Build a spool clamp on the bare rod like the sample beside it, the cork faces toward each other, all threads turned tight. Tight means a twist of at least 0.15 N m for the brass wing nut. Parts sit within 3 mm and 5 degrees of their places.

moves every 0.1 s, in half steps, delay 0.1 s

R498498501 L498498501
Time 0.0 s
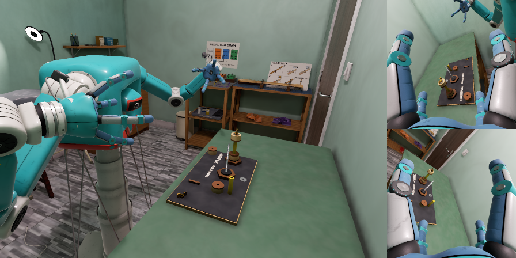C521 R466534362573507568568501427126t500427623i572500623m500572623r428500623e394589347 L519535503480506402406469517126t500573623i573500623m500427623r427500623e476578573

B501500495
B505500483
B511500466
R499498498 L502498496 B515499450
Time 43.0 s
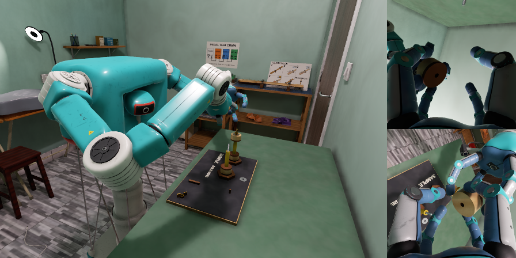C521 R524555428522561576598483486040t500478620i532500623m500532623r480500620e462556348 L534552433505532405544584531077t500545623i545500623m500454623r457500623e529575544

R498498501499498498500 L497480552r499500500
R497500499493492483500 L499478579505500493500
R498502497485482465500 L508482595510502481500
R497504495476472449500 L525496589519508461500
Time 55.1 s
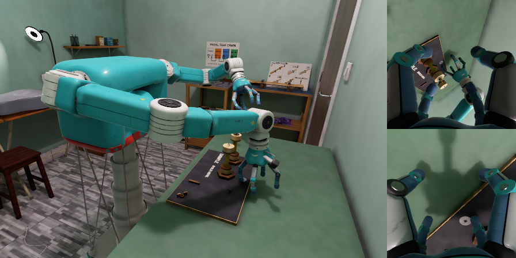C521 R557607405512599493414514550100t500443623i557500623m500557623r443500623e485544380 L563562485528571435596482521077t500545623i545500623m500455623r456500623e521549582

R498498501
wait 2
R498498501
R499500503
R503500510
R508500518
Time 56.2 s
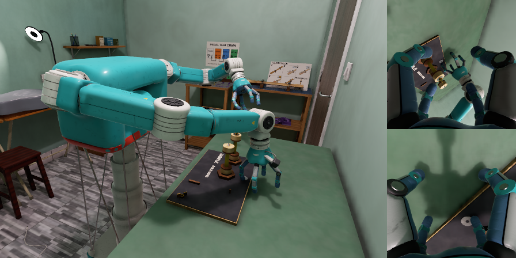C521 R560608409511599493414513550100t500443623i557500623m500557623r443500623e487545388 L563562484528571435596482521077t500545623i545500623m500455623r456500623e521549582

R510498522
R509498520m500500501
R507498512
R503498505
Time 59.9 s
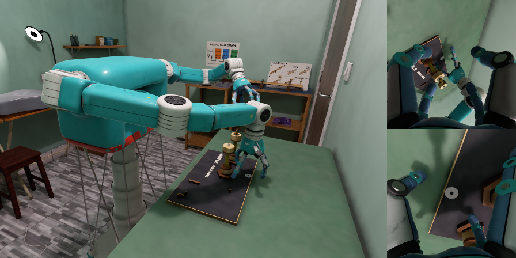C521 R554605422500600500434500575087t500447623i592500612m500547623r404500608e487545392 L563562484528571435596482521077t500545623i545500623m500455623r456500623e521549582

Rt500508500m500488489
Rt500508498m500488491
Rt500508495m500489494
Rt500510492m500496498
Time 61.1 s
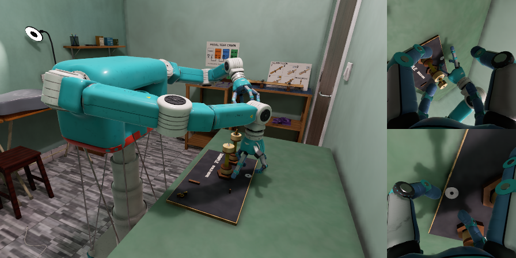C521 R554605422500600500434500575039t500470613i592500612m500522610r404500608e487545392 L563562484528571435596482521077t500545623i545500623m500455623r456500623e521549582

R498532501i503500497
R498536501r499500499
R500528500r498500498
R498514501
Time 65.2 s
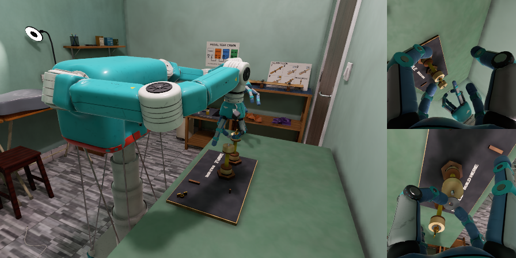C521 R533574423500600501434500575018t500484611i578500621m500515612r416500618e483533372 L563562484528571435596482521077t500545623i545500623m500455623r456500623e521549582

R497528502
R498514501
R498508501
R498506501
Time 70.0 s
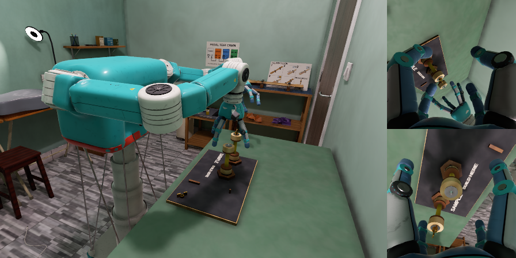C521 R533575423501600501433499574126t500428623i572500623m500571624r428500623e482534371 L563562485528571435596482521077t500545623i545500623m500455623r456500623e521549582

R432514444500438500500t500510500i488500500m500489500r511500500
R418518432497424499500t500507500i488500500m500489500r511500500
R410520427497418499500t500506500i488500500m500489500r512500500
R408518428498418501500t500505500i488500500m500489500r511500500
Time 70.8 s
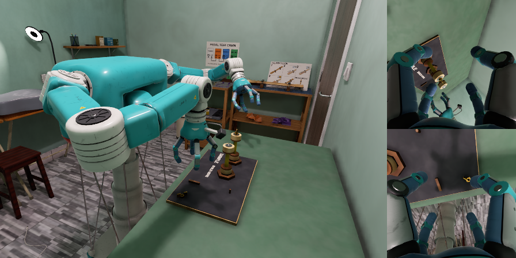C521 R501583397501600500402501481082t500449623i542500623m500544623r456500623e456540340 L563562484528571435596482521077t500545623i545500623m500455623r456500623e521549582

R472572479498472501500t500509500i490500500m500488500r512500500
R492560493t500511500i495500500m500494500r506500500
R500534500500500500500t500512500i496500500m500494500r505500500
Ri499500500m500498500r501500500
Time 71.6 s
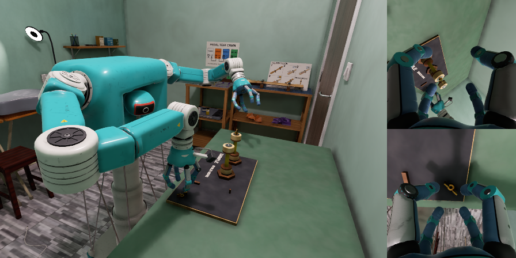C521 R494599391500600500409500459045t500468623i526500622m500526623r474500623e447547335 L563562485528571435596482521077t500545623i545500623m500455623r456500623e521549582

R498510501t500501500i499500500m500499500r501500500
R501532502t500501501i503500501m500503501r497500501
R503542501t500499501
R502538499
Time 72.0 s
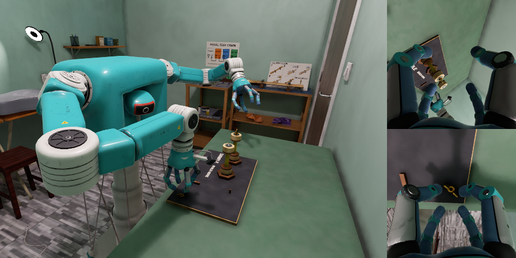C521 R494602391500600500409500459039t500472623i525500622m500524622r475500622e447549336 L563562485528571435596482521077t500545623i545500623m500455623r456500623e521549582

R500524500m500502500
R498510501
hold
hold
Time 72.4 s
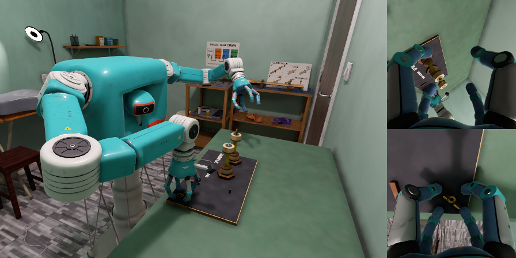C521 R495608391500600500409500459043t500472623i528500623m500528623r472500623e447552336 L563562485528571435596482521077t500545623i545500623m500455623r456500623e521549582

hold
Rt500505500i495500500m500495500r505500500
R500498500
Rt500506500r505500500
Rt500506500i495500500m500495500r505500500
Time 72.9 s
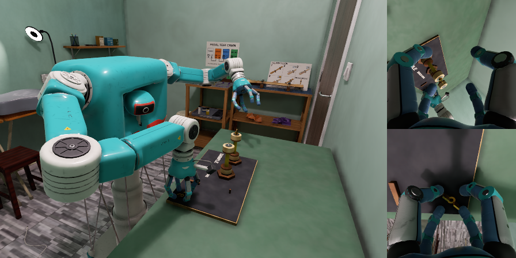C521 R495609391500600500409500459035t500476623i524500623m500525623r476500623e447552336 L563562485528571435596482521077t500545623i545500623m500455623r456500623e521549582

R498498501i495500500m500495500r505500500
Rt500502499i499500499m500498499r502500499
Rt500505497i495500497m500493496r506500497
Rt500506497i494500497m500491496r506500497
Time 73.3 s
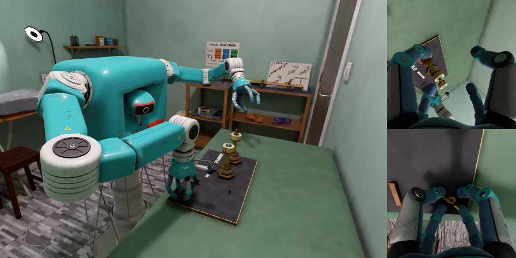C521 R495609391500600500409500459031t500478624i520500623m500523623r480500623e447552336 L563562485528571435596482521077t500545623i545500623m500455623r456500623e521549582

Rt500507498i494500498r506500498
R498492501t500506498
R502468503
R510440510m500491497
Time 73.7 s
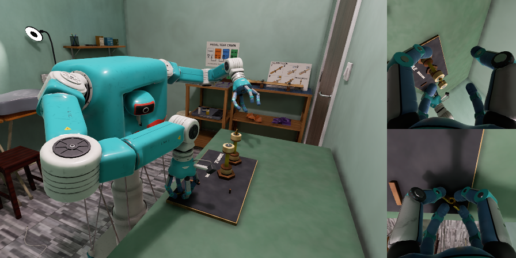C521 R495608391500600500409500459030t500479623i514500620m500523623r486500620e447552336 L563562484528571435596482521077t500545623i545500623m500455623r456500623e521549582

R532422528500498500500
R553418546
R570424559500496500500
R578436564500496500500
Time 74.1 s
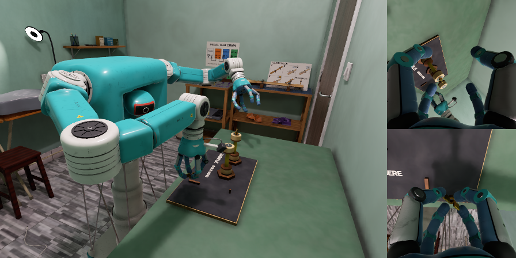C521 R503592398500600500409500458030t500479623i514500620m500523623r487500620e456545340 L563562484528571435596482521077t500545623i545500623m500455623r456500623e521549582

R580442568500496500500
R580442568500494500500
R580442568
R577444567499496498500
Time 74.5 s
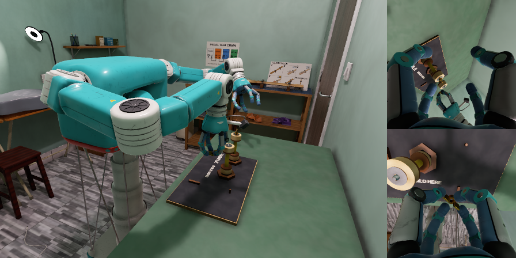C521 R521580412499600500411499454030t500479623i514500620m500523623r487500620e472539355 L563562484528571435596482521077t500545623i545500623m500455623r456500623e521549582

R563454554499496498500
R546464541501496497500
R523480521
hold
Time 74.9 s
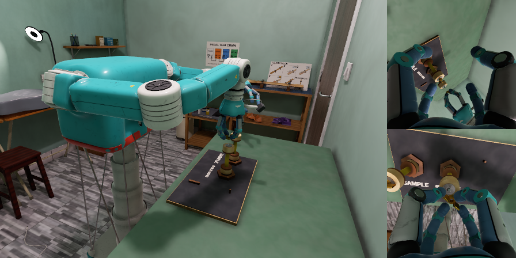C521 R533571422499600500412500452030t500479623i514500620m500523623r487500620e482532371 L563562485528571435596482521077t500545623i545500623m500455623r456500623e521549582

hold
hold
R498514501
R496528500
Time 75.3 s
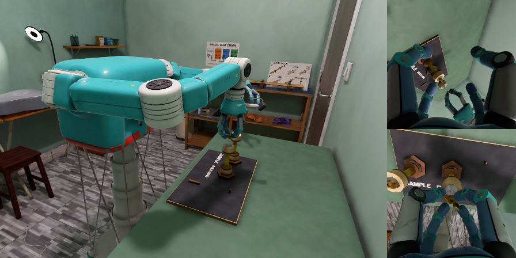C521 R534572423500600500412500452030t500479623i514500620m500523623r487500620e483531373 L563562485528571435596482521077t500545623i545500623m500455623r456500623e521549582

R496528500
R497516499
R498506501
hold
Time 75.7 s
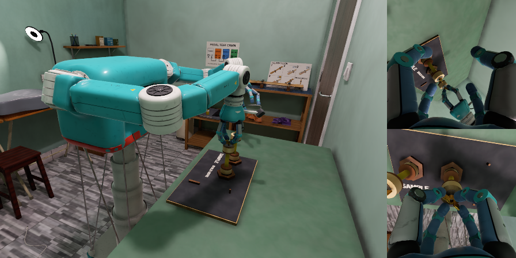C521 R533577422500600500412500452030t500479623i514500620m500523623r487500620e482534372 L563562484528571435596482521077t500545623i545500623m500455623r456500623e521549582

hold
hold
R498498501500522500500
R498498501500558500500
R497500499500584500500
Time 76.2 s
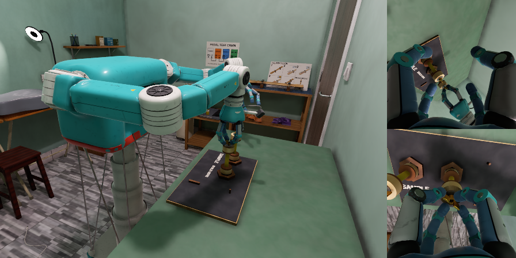C521 R533577423500600500409500458030t500479623i514500620m500523623r487500620e482535372 L563562485528571435596482521077t500545623i545500623m500455623r456500623e521549582

R497500499500594500500
R498498501500594500500
R498498501500594500500t500505498i499500500m500492498r501500500
R498500501500594500500t500503499
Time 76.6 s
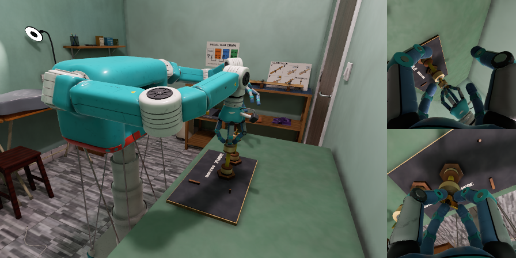C521 R533577422500600500402500521020t500484622i514500620m500517621r487500620e482536372 L563562484528571435596482521077t500545623i545500623m500455623r456500623e521549582

R498500501500594500500i498500500r502500499
R497498499500594500500t500496502i505500503m500505503r494500503
R497498499500594500500
R498498501500476500500i506500503r493500503
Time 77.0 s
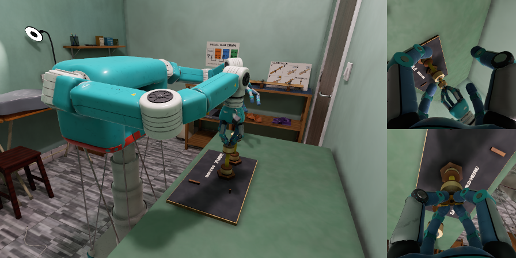C521 R533578422500600500438500579015t500485621i514500621m500514621r487500620e483538372 L563562485528571435596482521077t500545623i545500623m500455623r456500623e521549582

Ri504500502
Ri502500501
R498496501r500500501
Ri499500499r501500500
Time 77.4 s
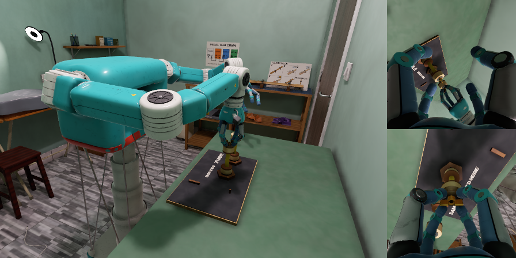C521 R533578423500600500430500572024t500481623i519500624m500519623r480500623e483538373 L563562484528571435596482521077t500545623i545500623m500455623r456500623e521549582

R498496501t500504500i495500500m500496500r505500500
R498490501t500503499i494500498m500494498r506500498e498490497
R498488501499502498500t500501500i499500500m500499500r502500500e502480499
R498490501499510498500t500501500i497500499m500498499r503500499e501478497
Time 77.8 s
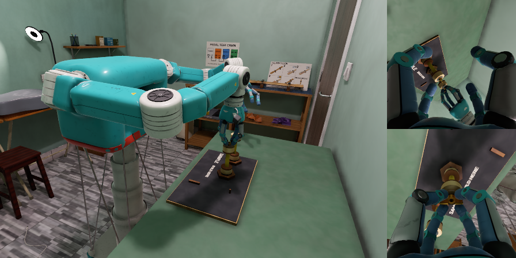C521 R533577423500600500431500572017t500484622i515500623m500515622r485500623e483536372 L563562484528571435596482521077t500545623i545500623m500455623r456500623e521549582

R498496501500526500500t500504498i494500497m500494497r507500497e498490497
R498496501500560500500t500499500i499500500m500500501r501500500
R498496501502590499500t500502499i496500498m500496498r504500498
R498498501502602499500t500503499i495500498m500495498r506500497
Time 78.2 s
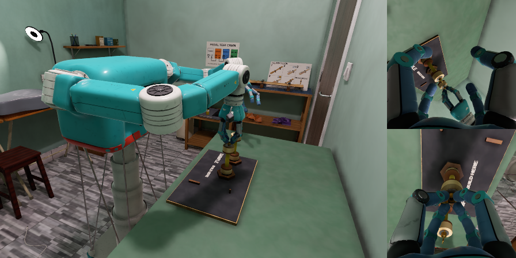C521 R533576423500600500465500594015t500485622i513500622m500513622r487500622e483535372 L563562485528571435596482521077t500545623i545500623m500455623r456500623e521549582

R498498501500604500500
R498498501500604500500i495500498e501500502
R498496501500604500500t500497502i503500502m500506503r496500502
R498496501502604499500i504500503m500507504r495500503
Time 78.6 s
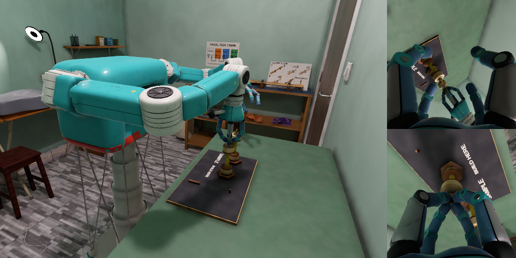C521 R533577423500600500531500595007t500489621i511500621m500509620r490500621e483536372 L563562485528571435596482521077t500545623i545500623m500455623r456500623e521549582

R498498501502604499500i504500502m500507503r494500503
R498498501500604500500i503500501m500503501r496500502e499494498
R498498501500604500500e497480495
R497498499500604500500m500499500
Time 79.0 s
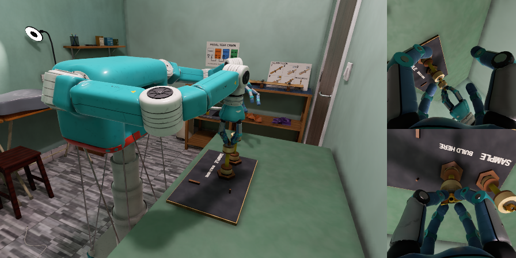C521 R533577423500600500588500547017t500485623i516500624m500515623r484500624e483536372 L563562484528571435596482521077t500545623i545500623m500455623r456500623e521549582

R497498499500604500500
R498498501502604499500
R500498500502604499500r501500499e498504497
R498498501500604500500i499500500
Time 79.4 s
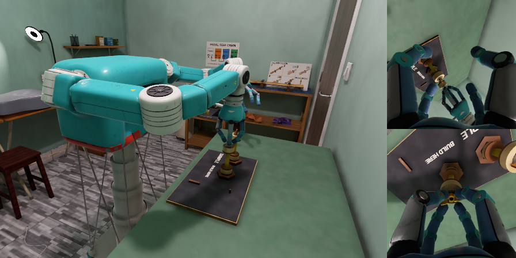C521 R533577423500600500596500473016t500485623i516500624m500515623r483500624e482535372 L563562485528571435596482521077t500545623i545500623m500455623r456500623e521549582

R498496501500604500500
R498496501500604500500i499500499r501500499
R498498501502604499500i499500499r502500499
R498498501501604497500i498500499e498502497
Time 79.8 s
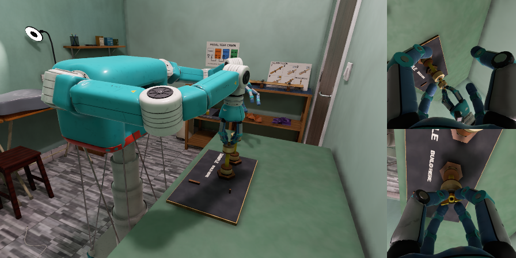C521 R533577423500600500551500414016t500485623i516500624m500515623r484500623e483536372 L563562484528571435596482521077t500545623i545500623m500455623r456500623e521549582

R498496501499604498500r502500499
R498496501500604500500r503500499
R498496501500592500500
R497496499500554500500i498500499
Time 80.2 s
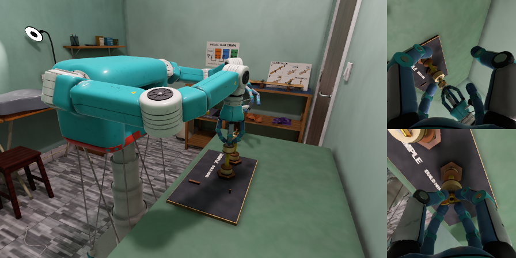C521 R533577423500600500471500404016t500485623i516500623m500515623r484500623e483537373 L563562484528571435596482521077t500545623i545500623m500455623r456500623e521549582

hold
hold
R500490500500476500500i497500499
R500482500500450500500r502500500
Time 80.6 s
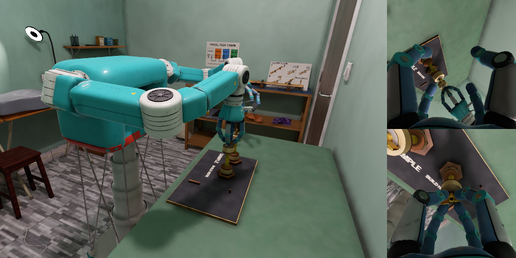C521 R533577423500600500465500406016t500485623i515500623m500515623r485500623e483537373 L563562484528571435596482521077t500545623i545500623m500455623r456500623e521549582

R498478501500418500500i498500500r502500500
R498484501500396500500i501500500r500500501e502480499
R498490501500388500500r499500500
R497494499500388500500
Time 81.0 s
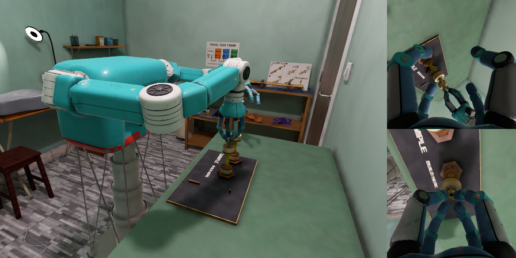C521 R533573423500600500527500404016t500485623i514500623m500515623r486500623e483534373 L563562484528571435596482521077t500545623i545500623m500455623r456500623e521549582

R498496501500390500500
R498498501500392500500
R498498501498392501500
R497498499498390501500
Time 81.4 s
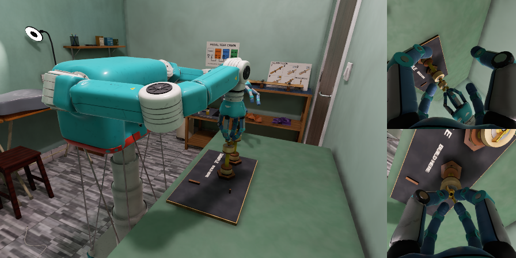C521 R533573423500600500593500462016t500485623i515500623m500515623r486500623e483533372 L563562485528571435596482521077t500545623i545500623m500455623r456500623e522550582

R498498501500390500500e499490498
R498498501500392500500
R498496501499390498500
R498498501500390500500
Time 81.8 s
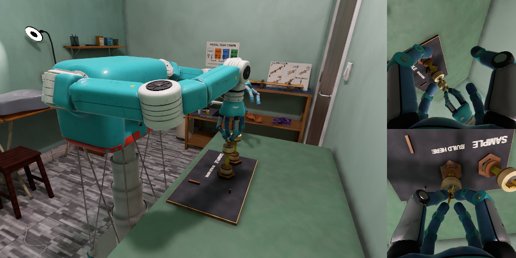C521 R533573423500600500595500532016t500485623i515500623m500515623r486500623e483532372 L563562485528571435596482521077t500545623i545500623m500455623r456500623e521549582

R500498500500392500500
R500498500500390500500
R498496501499392498500
R497496499497390499500
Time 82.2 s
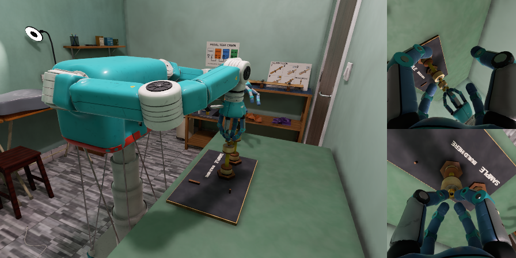C521 R533573423500600501533499594016t500485623i515500623m500515623r486500623e483532372 L563562484528571435596482521077t500545623i545500623m500455623r456500623e521549582

R497498499497390499500
R498498501500392500500e498490497
R498498501500390500500
R498496501500390500500
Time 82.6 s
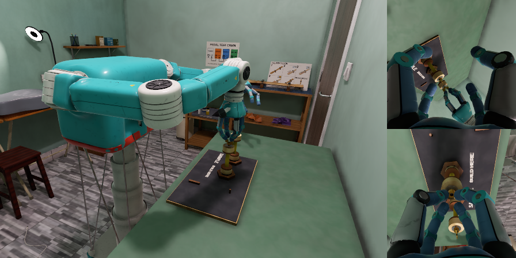C521 R533573423500600500465500594016t500485623i515500623m500515623r486500623e482531372 L563562484528571435596482521077t500545623i545500623m500455623r456500623e521549582

R498496501500390500500
R498498501500392500500
R498504501499398498500
R498512501499412498500
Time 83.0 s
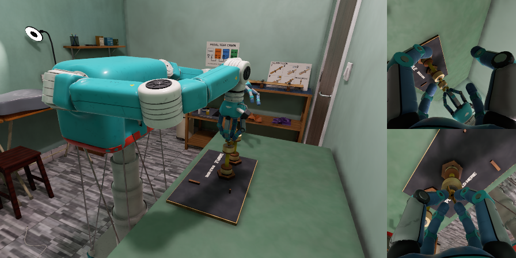C521 R533574423500600501408500540016t500485623i515500623m500515623r486500623e482531372 L563562484528571435596482521077t500545623i545500623m500455623r456500623e521549582

R498514501500462500500
R498512501500520500500
R498506501500572500500
R497500499500604500500e499498498
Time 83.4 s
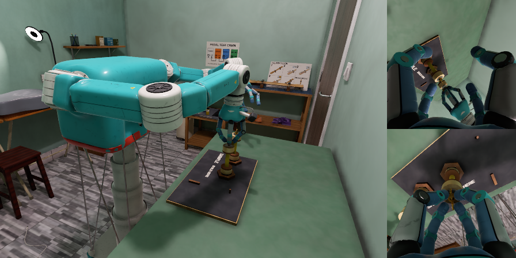C521 R533577423500600500404500528016t500485623i515500623m500515623r486500623e482533372 L563562484528571435596482521077t500545623i545500623m500455623r456500623e521549582

R498498501500618500500
R498498501500620500500
R498498501500620500500
R498496501500620500500
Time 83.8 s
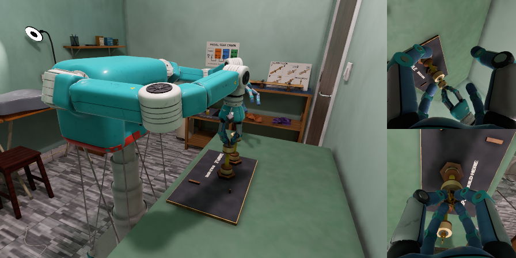C521 R533577423500600500458500591017t500485623i515500623m500515623r486500623e482533372 L563562485528571435596482521077t500545623i545500623m500455623r456500623e521549582

R498496501502620499500t500501500
R498498501502618499500m500500499e498500497
R499498498500620500500
R500496500500620500500
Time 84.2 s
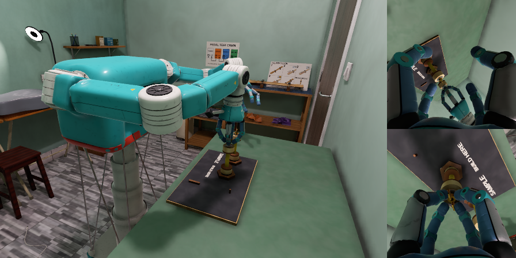C521 R533577423500600500552500585016t500485623i515500623m500515623r486500623e482534372 L563562484528571435596482521077t500545623i545500623m500455623r456500623e521549582

R498496501502620499500
R498498501502620499500
R498498501500620500500m500499500
R498498501501620502500
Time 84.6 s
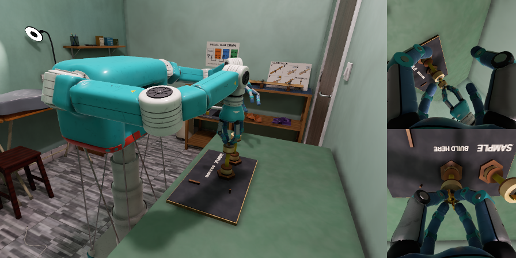C521 R533577423501600500597499524017t500485623i515500623m500515623r486500623e482535372 L563562484528571435596482521077t500545623i545500623m500455623r456500623e521549582

R498498501502620499500e499504498
R497498499502620499500
R497496499500618500500m500499500e500500500
R498498501500620500500e498486497
